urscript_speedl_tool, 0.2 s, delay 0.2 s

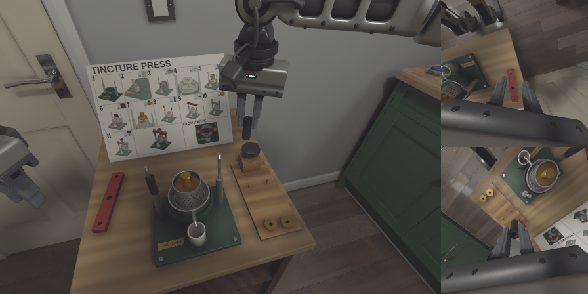R 56 258 356, 0 100 0, -97 0 26, 17. L -319 300 203, 0 100 0, -97 0 26, 30. Base. Camera 1317, 0 68 73, 100 0 0

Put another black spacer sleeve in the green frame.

speedl(in_tool([0.073, 0.069, 0.020, 0.00, 0.00, 0.00]), a=5) # right
rq_move(233) # right
speedl(in_tool([0.000, 0.000, 0.000, 0.00, 0.00, 0.00]), a=5) # left
rq_move(185) # left
set_base([0.000, 0.000, 0.00])
